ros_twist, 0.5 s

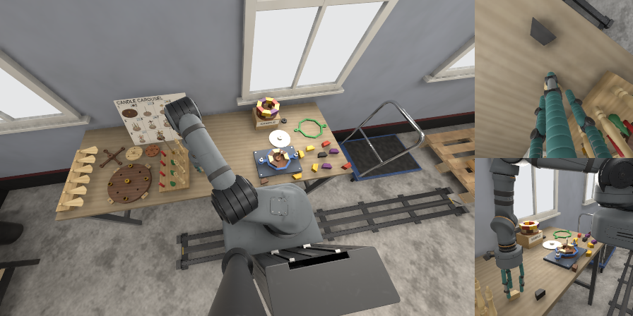R 415 292 51, -1 0 -100, -95 31 0, 51. Base. Camera 2 159 938, 46 -7 -89, -16 -99 0

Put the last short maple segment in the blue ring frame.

twist: {linear: {x: -0.002, y: 0.001, z: -0.032}, angular: {x: 0.01, y: 0.00, z: 0.01}}
gripper: {position: 0.010}
cmd_vel: {linear: {x: 0.000, y: 0.000}, angular: {z: 0.000}}
